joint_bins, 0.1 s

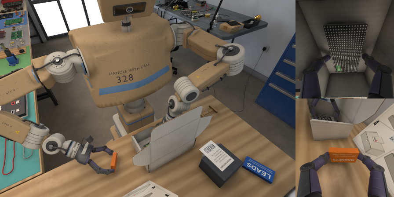R joints 61 86 -117 130 12 3 118, 303 -240 56, 51 71 -47, 86 -43 29, 65, tips 0 -44 146, 0 38 147. L joints 95 5 -109 106 -54 -5 9, 311 1 25, 0 -29 -96, 100 1 0, 84, tips 0 54 146, 0 -46 147. Torso joints 446. Base. Camera 657 -245 717, -64 33 -69, 48 88 -3

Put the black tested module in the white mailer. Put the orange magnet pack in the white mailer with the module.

136 125 136 129 108 127 108 102 128 128 128 128 128 128 134 130 133 132 124 133 133 189 128 126 128 128 129 128 128 128 128 128
